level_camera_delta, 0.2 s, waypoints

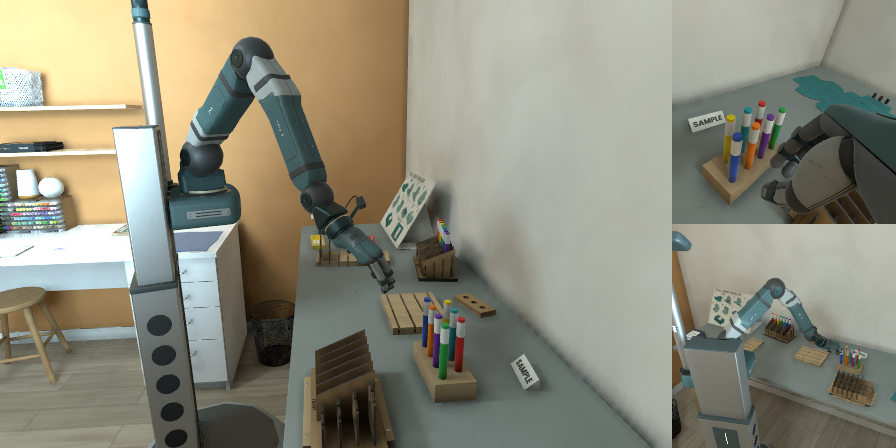R 95 351 827, 42 90 12, 36 -4 -93, 16, tips 15 31 125, 21 62 126, 4 62 125. Base. Camera 534, -1 26 97, 100 2 0

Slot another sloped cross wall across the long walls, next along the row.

R507500569500488501499t500500500i500500500m500499500 B500500500
